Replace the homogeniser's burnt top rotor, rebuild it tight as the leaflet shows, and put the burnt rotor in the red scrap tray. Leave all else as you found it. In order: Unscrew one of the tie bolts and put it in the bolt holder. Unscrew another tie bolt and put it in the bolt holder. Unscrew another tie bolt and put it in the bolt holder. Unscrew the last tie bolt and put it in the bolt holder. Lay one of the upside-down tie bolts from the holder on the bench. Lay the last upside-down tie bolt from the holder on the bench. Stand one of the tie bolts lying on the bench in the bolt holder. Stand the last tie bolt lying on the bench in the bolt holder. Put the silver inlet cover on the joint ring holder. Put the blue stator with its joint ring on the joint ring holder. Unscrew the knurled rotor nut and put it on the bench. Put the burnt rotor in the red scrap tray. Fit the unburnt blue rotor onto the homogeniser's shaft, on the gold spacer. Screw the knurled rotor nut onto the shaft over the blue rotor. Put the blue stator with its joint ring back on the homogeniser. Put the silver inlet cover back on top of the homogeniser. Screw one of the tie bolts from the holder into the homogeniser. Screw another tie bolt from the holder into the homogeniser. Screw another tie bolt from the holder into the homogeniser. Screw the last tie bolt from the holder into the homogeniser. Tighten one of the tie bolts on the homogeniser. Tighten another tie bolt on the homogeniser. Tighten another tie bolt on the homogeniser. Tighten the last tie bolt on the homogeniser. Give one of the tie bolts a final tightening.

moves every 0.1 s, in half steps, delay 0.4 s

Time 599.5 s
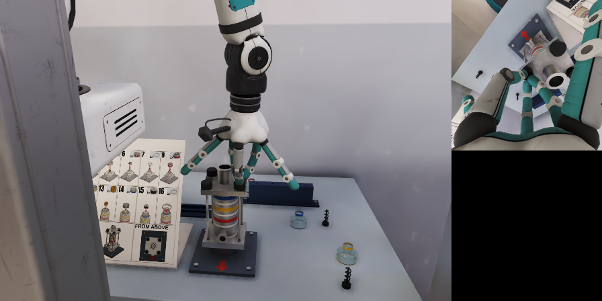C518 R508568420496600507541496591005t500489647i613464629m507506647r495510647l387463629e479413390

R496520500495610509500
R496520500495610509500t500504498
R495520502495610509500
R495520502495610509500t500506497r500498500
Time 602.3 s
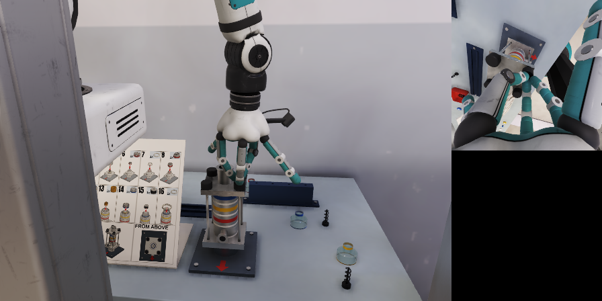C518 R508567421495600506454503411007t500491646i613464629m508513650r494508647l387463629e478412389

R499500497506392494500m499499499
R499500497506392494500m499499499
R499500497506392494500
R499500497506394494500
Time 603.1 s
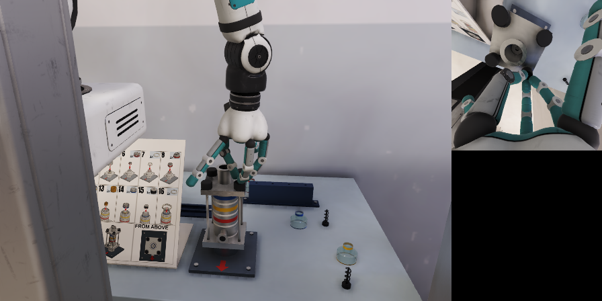C518 R508567421495600506589507456006t500490647i613464629m507509647r493508646l387463629e478412389

R499500497504394493500
R501500498506392494500
R499500497506392494500
R498498499506392494500
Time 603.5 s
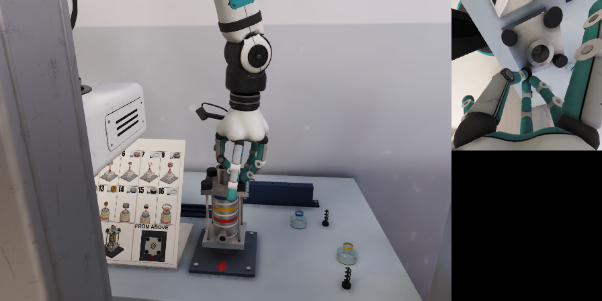C518 R508567421495600507597503524006t500490647i613464629m507509647r493508646l387463629e478412389

R498498499506392492500
R500500500506394492500
R499500497504394493500
R499500497504392493500
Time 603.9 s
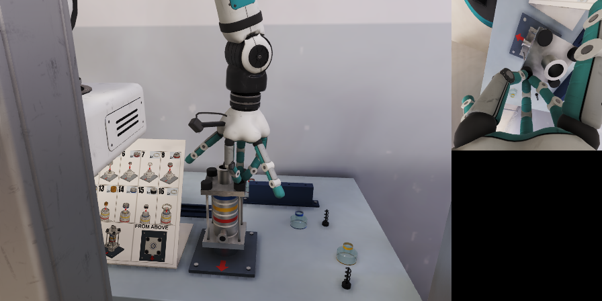C518 R508567421495600506551497586006t500490647i613464629m507509647r493508646l387463629e478412389

R499498497506392494500
R499498497506394494500
R500498500506394492500
R500500500506392492500
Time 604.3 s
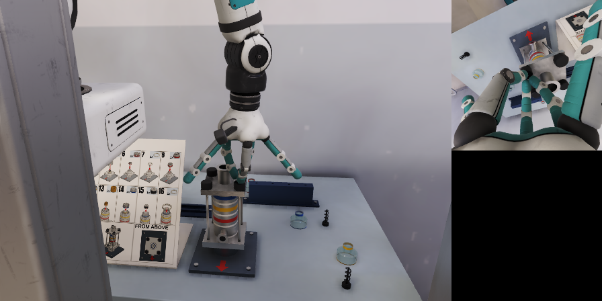C518 R508567421495600506465493593006t500490647i613464629m507509647r493508646l387463629e478412389

R499500497506392494500
R499500497504394493500
R499500497504400493500
R498512499505436496500
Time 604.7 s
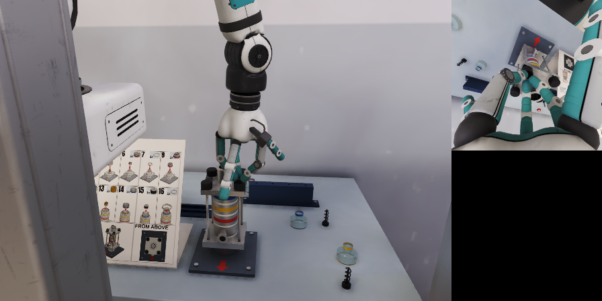C518 R508567421495600507409493540006t500490647i613464629m507509647r493508646l387463629e478412389

R498522499503484499500
R501520498499542502500
R500520500494584506500
R500518500494606508500
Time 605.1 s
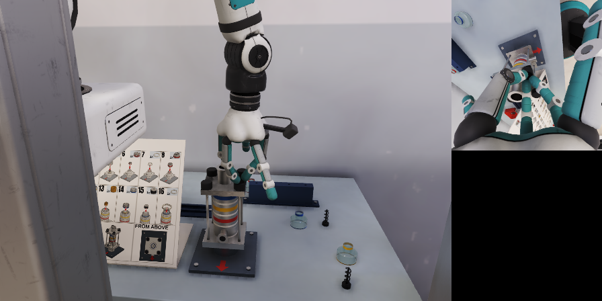C518 R507568421495600506403497475005t500490647i613464629m507508646r493508646l387463629e479413390

R498518499495610509500m499501502
R498518499496610507500t500499500r501500501
R498518499494610506500r501500500
R498518499494610508500
